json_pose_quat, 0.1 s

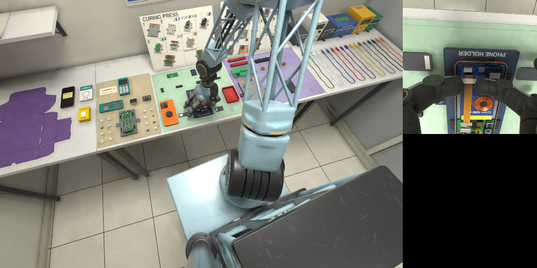R 526 -70 35, 0 4 -100, 13 99 4, 13, tips 0 -20 158, 30 97 175, 0 16 160, -30 104 172. Base. Camera -1 178 831, 42 -18 -89, -39 -92 0
{"arm": {"position": [0.526, -0.070, 0.035], "rotation": [0.000, -0.064, -0.998, -0.021], "gripper": 0.013, "thumb": [0.000, -0.020, 0.158], "index": [0.030, 0.097, 0.175], "middle": [0.000, 0.016, 0.160], "ring": [-0.030, 0.104, 0.172]}, "base": [0.000, 0.000, 0.000]}

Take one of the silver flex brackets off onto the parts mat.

{"arm": {"position": [0.548, -0.068, 0.042], "gripper": 0.000, "thumb": [0.000, -0.017, 0.157], "index": [0.030, 0.102, 0.173], "middle": [0.000, 0.012, 0.158], "ring": [-0.030, 0.103, 0.172]}}
